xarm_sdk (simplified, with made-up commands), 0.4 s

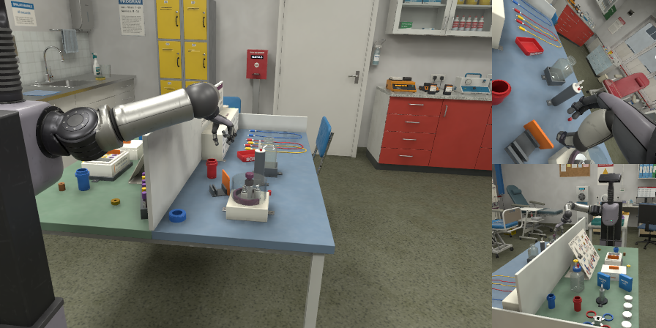R 540 -408 199, 2 1 -100, 52 -86 0, 32, tips 12 17 105, 20 62 106, 6 62 105, -8 34 55. Base. Camera -662 -598 560, 94 8 -34, 10 -99 3
arm.set_servo_cartesian([539.9, -407.8, 198.9, 179.9, -1.4, 31.1])
arm.set_gripper_position(340)
arm.move_thumb(12.3, 16.9, 104.5)
arm.move_index(19.7, 61.7, 105.6)
arm.move_middle(5.7, 61.8, 105.0)
arm.move_ring(-8.3, 33.5, 55.4)
base.move(0.0, 0.0, 0.0)

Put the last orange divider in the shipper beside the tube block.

arm.set_servo_cartesian([535.3, -419.7, 133.6, 179.9, -0.2, 26.1])
arm.move_thumb(12.5, 16.6, 104.5)
arm.move_index(19.7, 61.8, 105.6)
arm.move_middle(4.9, 61.7, 105.8)
arm.move_ring(-8.3, 33.2, 55.5)
